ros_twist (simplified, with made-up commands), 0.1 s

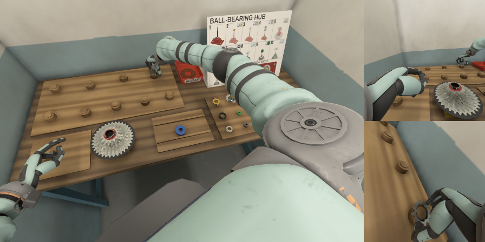R 675 -315 33, 0 0 -100, 99 15 0, 30, tips 13 11 91, 13 68 92, 5 38 53. L 389 111 137, 17 -69 -71, -98 -5 -18, 0, tips 27 -66 80, 24 -92 102, 4 -34 54. Base. Camera 94 -43 579, 41 -34 -84, -58 -81 5

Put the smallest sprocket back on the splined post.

right_twist: {linear: {x: -0.002, y: -0.002, z: 0.026}, angular: {x: 0.00, y: 0.00, z: 0.00}}
right_gripper: {position: 0.014}
right_thumb: {thumb_x: 0.000, thumb_y: 0.000, thumb_z: 0.000}
right_index: {index_x: 0.000, index_y: 0.000, index_z: 0.000}
right_middle: {middle_x: 0.000, middle_y: 0.000, middle_z: 0.000}
left_twist: {linear: {x: 0.000, y: 0.000, z: 0.000}, angular: {x: 0.00, y: 0.00, z: 0.00}}
left_gripper: {position: 0.000}
left_thumb: {thumb_x: 0.000, thumb_y: 0.000, thumb_z: 0.000}
left_index: {index_x: 0.000, index_y: 0.000, index_z: 0.000}
left_middle: {middle_x: 0.000, middle_y: 0.000, middle_z: 0.000}
cmd_vel: {linear: {x: 0.000, y: 0.000}, angular: {z: 0.00}}
